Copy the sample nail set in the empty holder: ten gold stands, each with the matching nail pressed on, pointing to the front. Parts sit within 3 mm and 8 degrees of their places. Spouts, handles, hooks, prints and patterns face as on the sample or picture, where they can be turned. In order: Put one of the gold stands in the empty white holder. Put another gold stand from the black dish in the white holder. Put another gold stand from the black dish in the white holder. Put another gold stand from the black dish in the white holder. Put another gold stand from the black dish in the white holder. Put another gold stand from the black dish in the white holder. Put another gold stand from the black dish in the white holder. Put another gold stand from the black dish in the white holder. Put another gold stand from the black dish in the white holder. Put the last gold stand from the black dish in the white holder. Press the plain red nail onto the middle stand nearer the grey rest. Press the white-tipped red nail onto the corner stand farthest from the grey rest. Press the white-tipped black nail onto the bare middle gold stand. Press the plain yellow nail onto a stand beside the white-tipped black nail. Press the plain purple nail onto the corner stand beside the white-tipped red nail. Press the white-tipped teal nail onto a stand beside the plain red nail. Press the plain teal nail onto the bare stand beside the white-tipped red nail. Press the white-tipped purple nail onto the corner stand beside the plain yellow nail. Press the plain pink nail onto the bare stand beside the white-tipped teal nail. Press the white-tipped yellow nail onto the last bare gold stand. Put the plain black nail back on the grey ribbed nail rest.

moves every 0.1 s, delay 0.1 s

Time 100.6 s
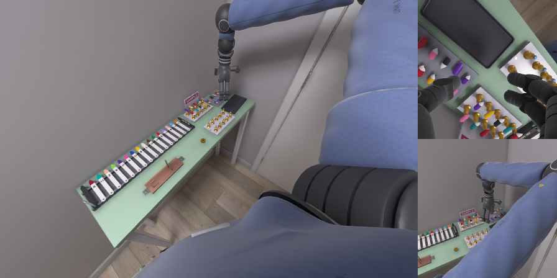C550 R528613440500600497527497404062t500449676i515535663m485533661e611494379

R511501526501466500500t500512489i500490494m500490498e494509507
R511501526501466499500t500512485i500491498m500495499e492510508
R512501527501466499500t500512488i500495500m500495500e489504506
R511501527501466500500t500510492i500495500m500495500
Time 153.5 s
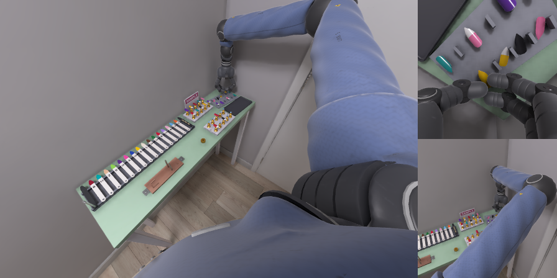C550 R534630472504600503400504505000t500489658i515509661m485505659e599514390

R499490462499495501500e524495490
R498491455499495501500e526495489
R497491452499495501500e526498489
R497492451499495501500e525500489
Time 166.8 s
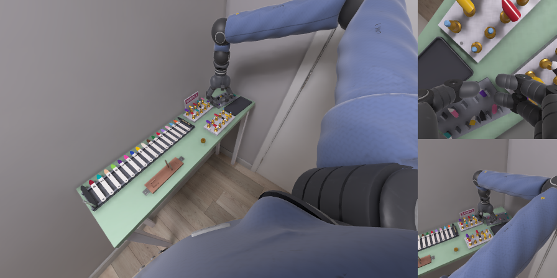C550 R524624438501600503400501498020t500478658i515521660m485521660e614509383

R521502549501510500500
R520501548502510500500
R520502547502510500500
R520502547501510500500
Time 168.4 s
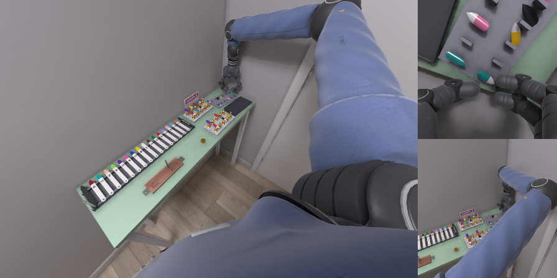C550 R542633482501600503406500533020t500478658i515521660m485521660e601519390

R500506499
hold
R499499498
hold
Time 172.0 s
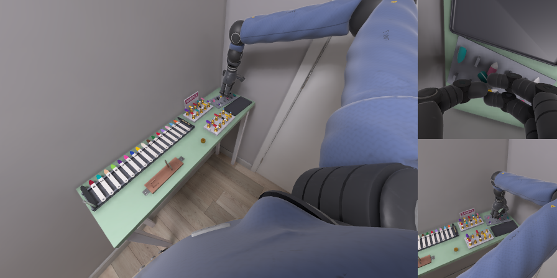C550 R535626458493598519460515409000t500489658i515509660m485505659e625512378

R494496474496467499500e510506496
R493495474496467499500e508510498
R494496474496467498500
R493495474497467498500
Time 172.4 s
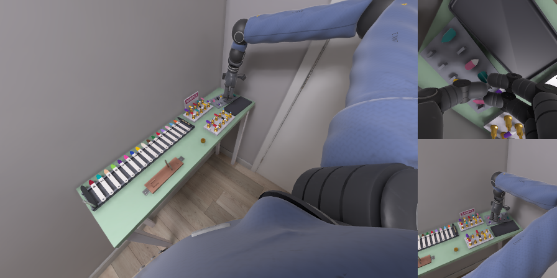C550 R532624446489599508516510402000t500489658i515509660m485505659e628513377

R492495474497467498500
R493495474497467497500
R493495474498467496500e490489503
R493495475499467497500e488488503
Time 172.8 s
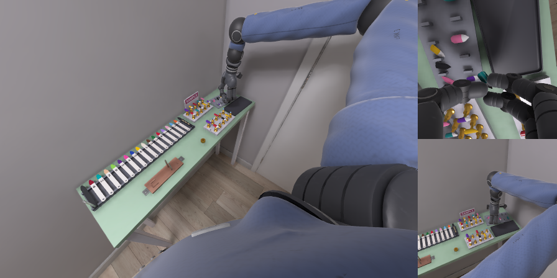C550 R530623436491600500557505418000t500489658i515509660m485505659e626510377

R492495474499467497500e488489503
R493496474499467496500e489490503
R493496473500468496500e488490503
R492496473500468496500e488489503
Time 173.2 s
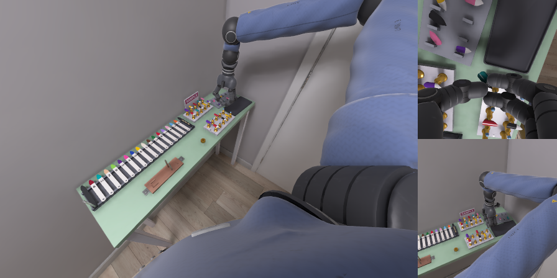C550 R527622425497600497590501456000t500489658i515509660m485505659e621504378

R492496473500467496500e489488502
R492498473501467497500
R493500474501468497500
R495503480501475497500
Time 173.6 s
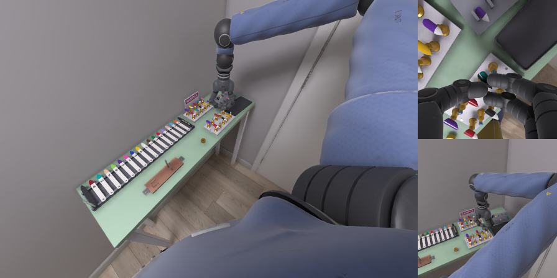C550 R524622414504600499600496505000t500489658i515509660m485505659e617499378

R496505486501483498500
R498504493501492500500
R500500498500498500500t500502499
R500498499i500498499
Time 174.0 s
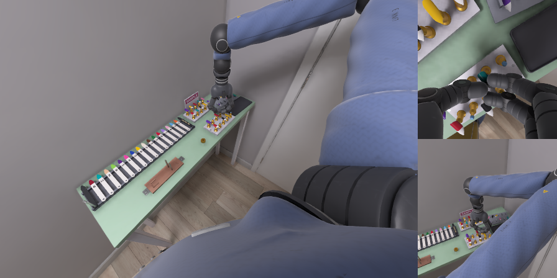C550 R524624410506600500598494521000t500489658i515509660m485505659e615499379

hold
R499499499500500500500
R501501499498499499500
R502502499496498497500
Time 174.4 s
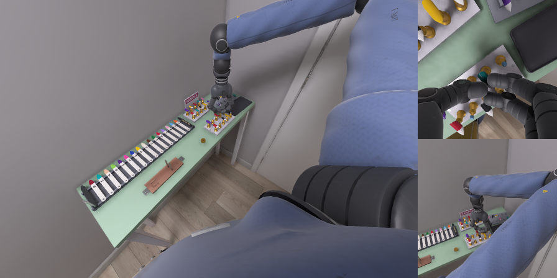C550 R524624410507600498597494522000t500489658i515509660m485505659e615499379

R501503499497498497500e491498504
R500504499
R499502499
R500501499
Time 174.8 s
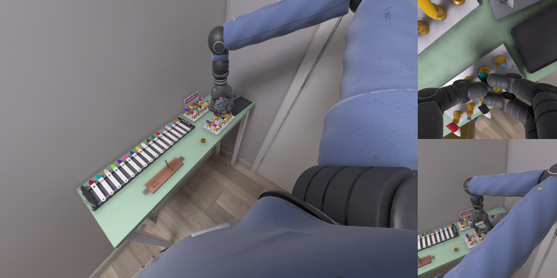C550 R524626410509600496597492523000t500489658i515509660m485505659e612499381

hold
hold
R499500499497500500500t500501499m500501500
R499499499495500500500t500499499i500500499m500503500
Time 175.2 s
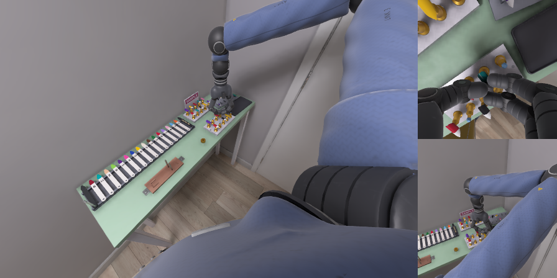C550 R524626410508600495597493523000t500489658i515509660m485505659e612499381

Rt500495500i500505500m500508501
R499498498499500500500t500493501i500508500m500511501
R500498498t500493501
Rt500494501
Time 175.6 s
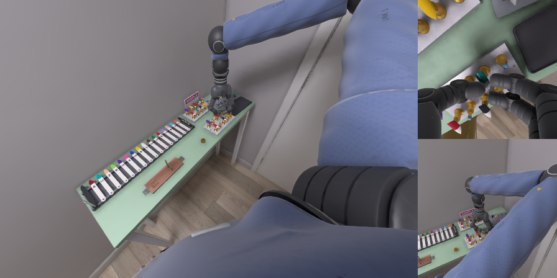C550 R524626410508599492597494524010t500482659i515516660m485515660e611499381

Rt500497500m500503500
Rt500499500
Rt500501500
Rm500502501
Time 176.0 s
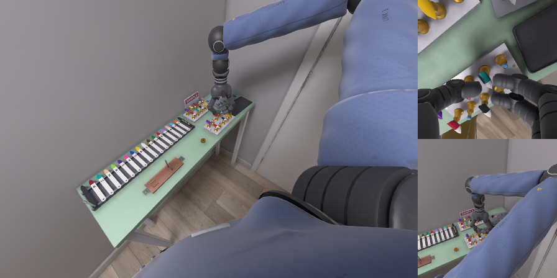C550 R524626410508599491597494524013t500481659i515517660m485516660e611499381

hold
R500500498
hold
hold
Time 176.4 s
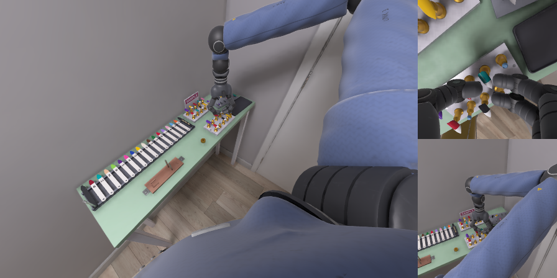C550 R524626410508599491597494524013t500482659i515517660m485517660e612499381

R500499499
R500495499
R500491498m500502501
R499492498m500501500
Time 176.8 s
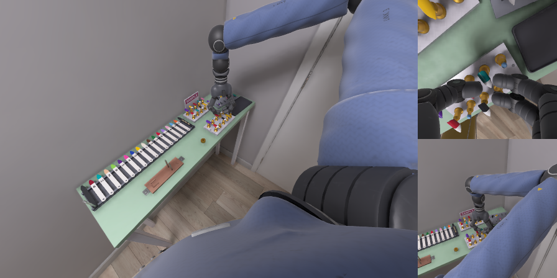C550 R524624410508599491597494524013t500481659i515517660m485518660e612499380

R499495499m500499500
hold
hold
hold
hold
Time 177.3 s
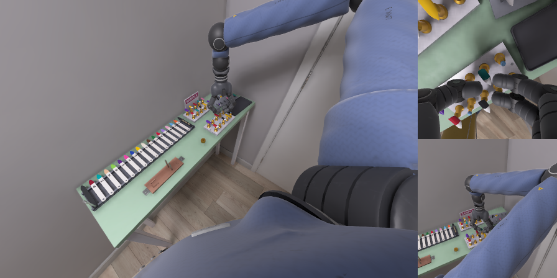C550 R524623410508599491597494524013t500481659i515517660m485517660e612498380

hold
hold
R499498499
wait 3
R500494500500507500500t500498500i500503500m500502500
R501490503500515500500
R505490509501523500500t500498500m500502500e510504497
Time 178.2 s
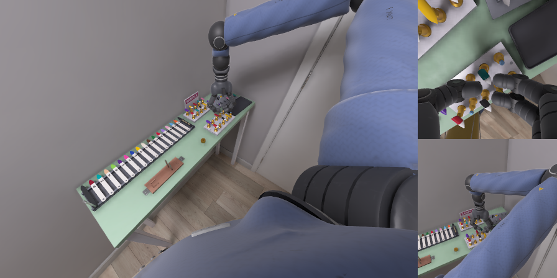C550 R524621411507599491599494513015t500480659i515518660m485518660e613499380

R508493515501531500500e514506496
R509496518501535501500e514510497
R509499519501534500500
R510500520501534500500
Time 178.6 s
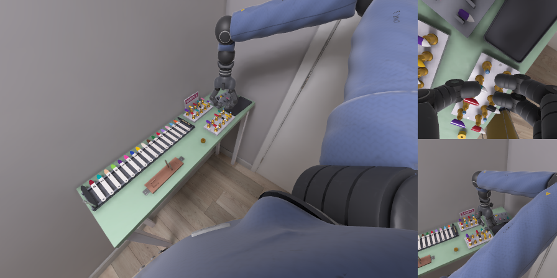C550 R528620420501599490591495458017t500479659i515519660m485519660e618502378

R509501519501534500500
R509501519501534500500e509512499
R509501518502534500500e509510498
R509501518502535499500e508511499
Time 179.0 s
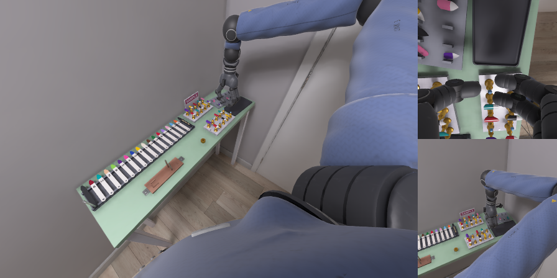C550 R532621428496600492562496422017t500479659i515519660m485519660e623506377

R509502518501534499500e507512500
R509502519501535499500e507512500
R509502519502535499500e505510500
R508502519501534499500e503509501
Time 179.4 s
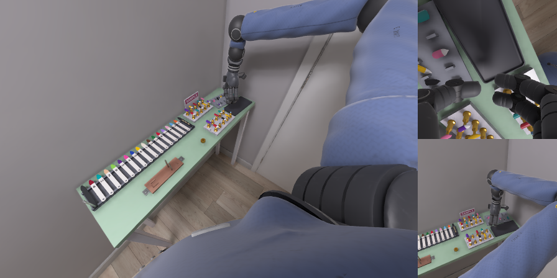C550 R536623437494600496513496401017t500479659i515519660m485519660e626510377

R508501519501534499500e502509502
R508501519501535499500e501508502
R509502518501534499500
R509502518501534499500
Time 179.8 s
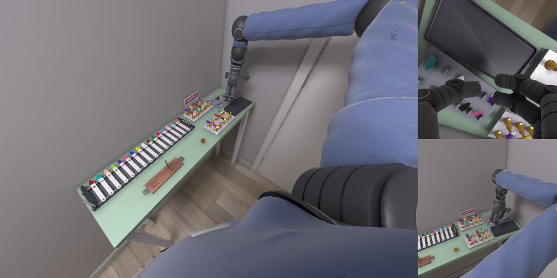C550 R540624446494600499462497408017t500479659i515519660m485519660e626514378

R509501519501535499500
R508501519500534499500e493506506
R508502518500534498500e490505507
R508501519500534498500e490506507
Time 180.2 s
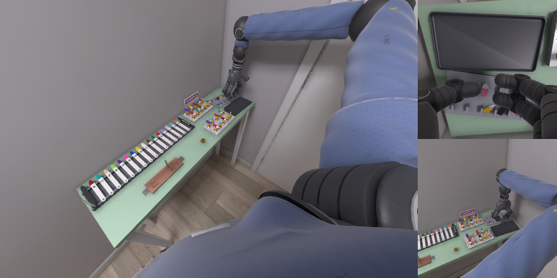C550 R544626455496600502420498440017t500479659i515519660m485519660e624516380

R508502519500535499500e491508507
R508502519500535499500e491509507
R509503519500534499500e489509508
R508504518500534499500e488509508
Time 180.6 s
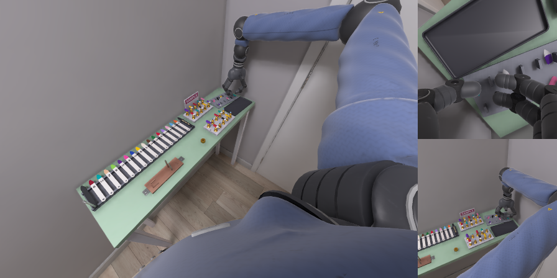C550 R548627464499600502401499489017t500479659i515519660m485519660e620519382

R507506517500533499500e487511509
R505507513500526499500e489508507
R504507508500518499500e489503506
R502504503501509500500e494500503
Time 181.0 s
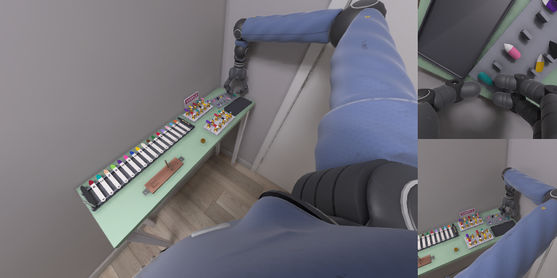C550 R551631470501600501404500529017t500479659i515519660m485519660e616521385

R500499500501503500500e497502502
hold
hold
R500502498500499500500
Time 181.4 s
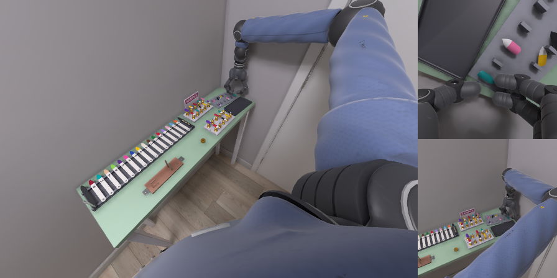C550 R551632471500600502405500531017t500479659i515519660m485519660e616521385

R500504498500498500500
R500506499
R499505499
R499503499
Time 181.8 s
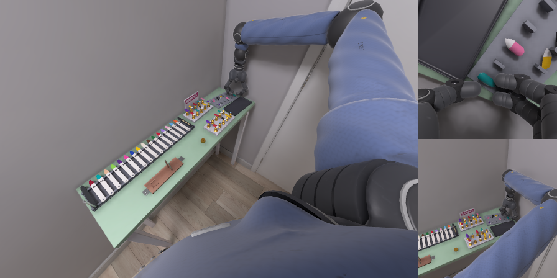C550 R551635471500600501404500530017t500479659i515519660m485519660e616522385

hold
hold
Rm500501500
R499498499500497500500t500506500i500495500m500495500
R498498499500491500500
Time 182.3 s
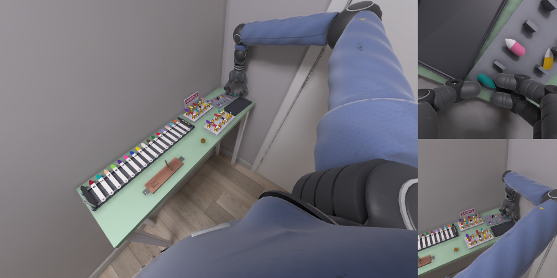C550 R551635471500600502404500529017t500479659i515519660m485519660e616522385

R497498499500487500500i500495500m500495500
R498497499500486500500t500504500i500495500m500495500
R499497499501489500500t500503500i500495500m500495500
R499497499501493500500t500503500i500495500m500495500
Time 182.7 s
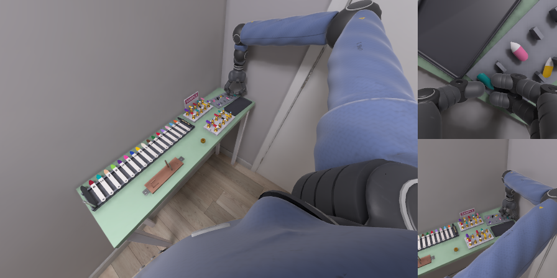C550 R550635471500600501401500511005t500486659i515513660m485513660e615522385

R499498498501493499500t500499500i500499500m500495500
R498498498502490496500t500500499i500500499m500500499e491495503
R498498498503487495500
R497498498504486495500t500502499i500498499m500500499
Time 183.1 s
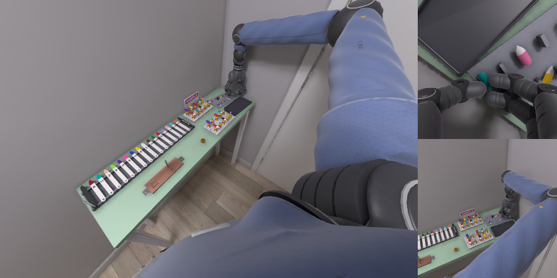C550 R550635471503600504400503497001t500487658i515511660m485509660e614519386

R499498498504490494500
R499497497506496492500m500499500
R499497497507499491500i500500501
R499497497507500491500
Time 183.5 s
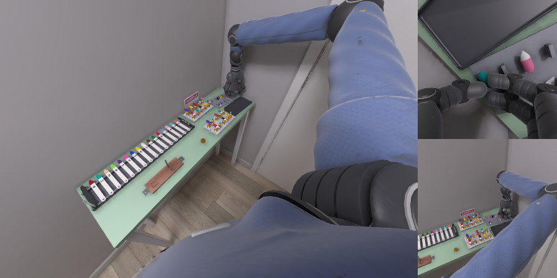C550 R550633471513598513402515486000t500488658i515509659m485509659e612517386

R499496498506500493500
R499496498504500495500
R500496498503500497500
hold
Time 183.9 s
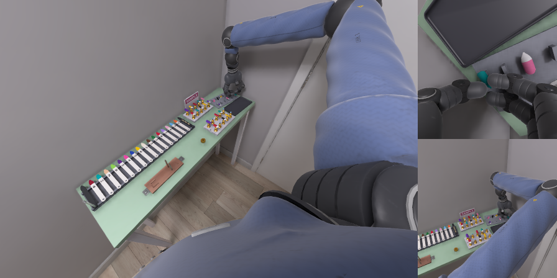C550 R550632471521596520404524487000t500488658i515509659m485509659e610515387

hold
hold
R498493495499494500500t500502500i500499500m500499500
R497489489499486501500t500502499i500498499e512493493
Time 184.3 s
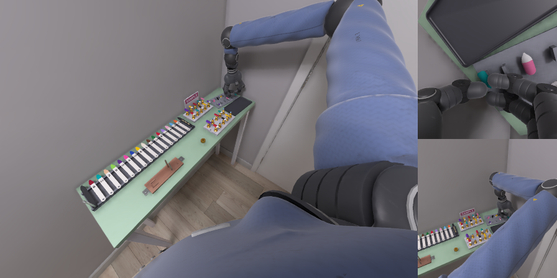C550 R550632471521596520404524486000t500488658i515510660m485509659e610514386

R495488481499476502500m500498499e525494487
R492489473498468502500t500502499e532499484
R491492468497466502500m500499500e532502484
R490494467496465502500e530503484
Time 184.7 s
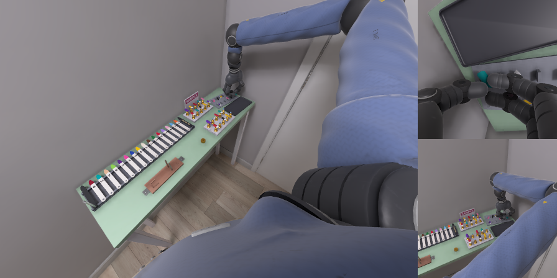C550 R547628462510597524417521449000t500489658i515509660m485507659e623512379

R489495467496465501500e526502485
R489495466496465501500m500499500
R489495466495465501500
R490495467495465500500
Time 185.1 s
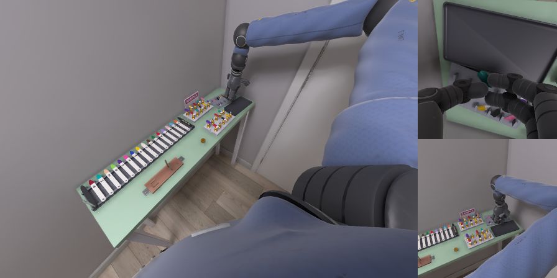C550 R542626447497598520454517413000t500490658i515509660m485507659e633512373

R489495466495464499500e510499493
R488495467496465499500e505496495
R488495467496465498500e503495497
R489495467496466498500e498495500
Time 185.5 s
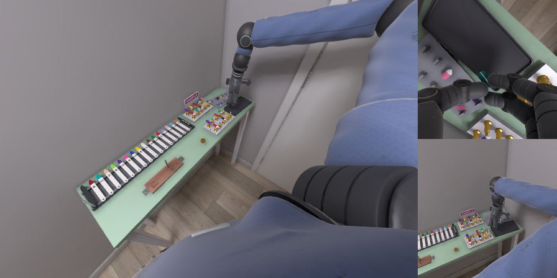C550 R537625433490599511507512401000t500490658i515509660m485506659e636510371

R488495467497466498500e496494501
R488495467497465497500e494492502
R489495467497465496500e490491504
R488495467498465496500e487490505
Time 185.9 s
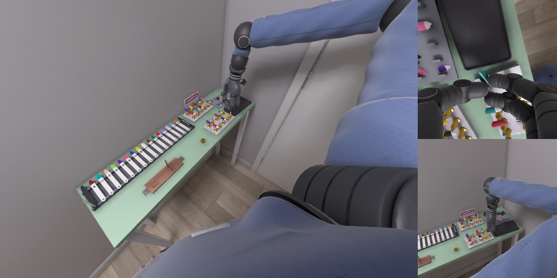C550 R532623417492600501562505422000t500490658i515509660m485506659e633506371

R487495467499465496500e486488505
R487495467499465496500e485489506
R488495466499465496500e484486505
R488496466499465496500
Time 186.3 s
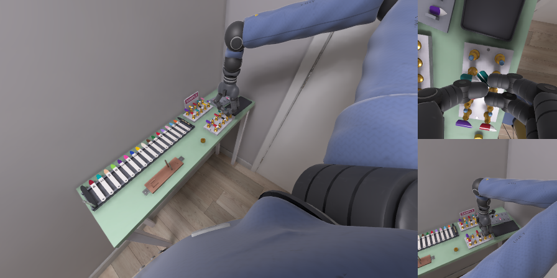C550 R527622402499600497594500465000t500490658i515509660m485506659e626500374

R488498467500465497500
R489500469501467497500
R492503477501474497500e487492505
R495505486501481498500e489496504
